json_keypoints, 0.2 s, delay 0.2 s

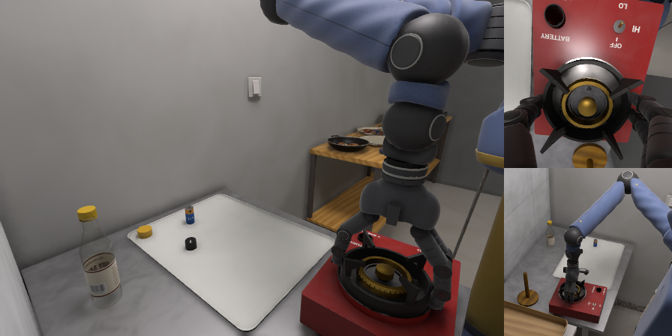R 621 -125 114, -1 1 -100, -38 93 1, 138, tips 0 -83 177, 15 77 178, -15 77 178. Base. Camera 1019 71 446, -50 -80 -33, -85 53 -1
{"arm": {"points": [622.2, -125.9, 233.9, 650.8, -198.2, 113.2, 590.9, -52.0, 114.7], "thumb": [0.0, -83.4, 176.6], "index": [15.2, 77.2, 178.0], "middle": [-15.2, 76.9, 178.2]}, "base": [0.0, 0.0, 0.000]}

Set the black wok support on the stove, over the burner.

{"arm": {"points": [621.9, -124.3, 234.6, 650.6, -196.7, 114.7, 591.6, -52.7, 114.6], "thumb": [0.0, -82.6, 176.5], "index": [15.2, 75.4, 178.1], "middle": [-15.2, 76.1, 178.1]}, "base": [0.0, 0.1, 0.000]}
